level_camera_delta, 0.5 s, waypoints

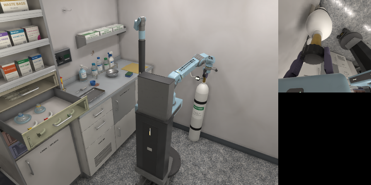R 733 903 1906, -7 100 -1, 17 0 -99, 52. Base. Camera 1840, 0 50 87, 100 1 0

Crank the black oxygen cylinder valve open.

R489499500499551499490 B500500500
